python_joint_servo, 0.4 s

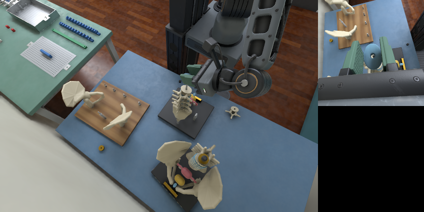R joints 62 23 105 -53 89 -46, 105 -404 430, -87 -6 -49, -7 100 0, 31. Torso joints 582. Base. Camera 248 -677 868, -31 27 -91, 77 63 -7
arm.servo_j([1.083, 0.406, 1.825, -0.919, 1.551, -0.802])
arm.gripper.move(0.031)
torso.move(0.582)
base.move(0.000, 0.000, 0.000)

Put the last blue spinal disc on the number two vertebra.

arm.servo_j([1.089, 0.450, 1.851, -0.926, 1.504, -0.750])
arm.gripper.move(0.000)
